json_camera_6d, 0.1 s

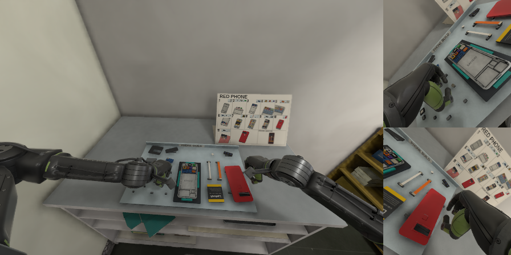R 242 203 536, -1 79 62, -7 -61 79, 5, tips 17 33 106, 18 61 108, 6 44 75, -10 40 66, -21 39 60. L -114 231 563, 0 79 61, -32 58 -75, 5, tips 17 -33 106, 18 -61 108, 7 -43 74, -10 -40 66, -22 -40 60. Base. Camera 559, 0 -79 -61
{"right": {"position": [0.242, 0.203, 0.536], "rotation": [-0.997, 0.041, -0.060, -0.073, -0.615, 0.785], "gripper": 0.005, "thumb": [0.017, 0.033, 0.106], "index": [0.018, 0.061, 0.108], "middle": [0.006, 0.044, 0.075], "ring": [-0.010, 0.040, 0.066], "little": [-0.021, 0.039, 0.060]}, "left": {"position": [-0.114, 0.231, 0.563], "rotation": [0.948, 0.197, -0.249, -0.317, 0.580, -0.750], "gripper": 0.005, "thumb": [0.017, -0.033, 0.106], "index": [0.018, -0.061, 0.108], "middle": [0.007, -0.043, 0.074], "ring": [-0.010, -0.040, 0.066], "little": [-0.022, -0.040, 0.060]}, "base": [0.000, 0.000, 0.000]}

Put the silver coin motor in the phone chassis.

{"right": {"position": [0.242, 0.203, 0.536], "rotation": [-0.997, 0.040, -0.061, -0.073, -0.614, 0.786], "gripper": 0.005, "thumb": [0.018, 0.033, 0.106], "index": [0.018, 0.062, 0.108], "middle": [0.006, 0.044, 0.074], "ring": [-0.010, 0.040, 0.066], "little": [-0.022, 0.039, 0.059]}, "left": {"position": [-0.108, 0.236, 0.567], "rotation": [0.949, 0.196, -0.248, -0.317, 0.580, -0.751], "gripper": 0.005, "thumb": [0.017, -0.033, 0.106], "index": [0.017, -0.061, 0.107], "middle": [0.007, -0.043, 0.075], "ring": [-0.010, -0.040, 0.066], "little": [-0.022, -0.039, 0.059]}, "base": [0.000, 0.000, -0.001]}
